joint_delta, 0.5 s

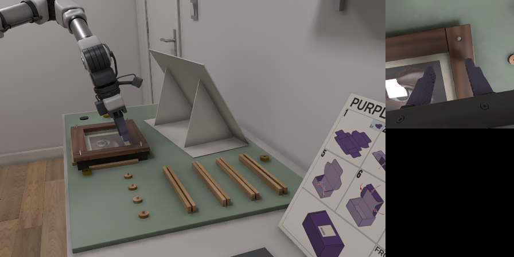R joints -21 104 108 127 104 66 90, 588 -256 88, 22 -9 -97, -32 -95 1, 47. Torso joints 686. Base. Camera 61 -1201 456, 60 73 -32, 76 -65 -4

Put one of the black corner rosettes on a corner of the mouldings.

R302518496527426472528500 B500500500
